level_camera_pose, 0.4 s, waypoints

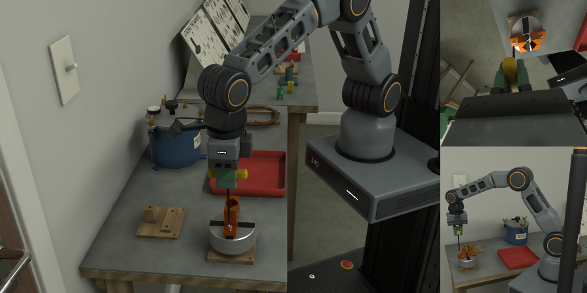R -4 468 716, 0 100 1, 15 -1 99, 15. Base. Camera 679, -2 48 87, 100 4 0
R499617429500600501515499599015 B500500500

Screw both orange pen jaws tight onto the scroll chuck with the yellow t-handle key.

R499619429500600500514500599000 B500500499
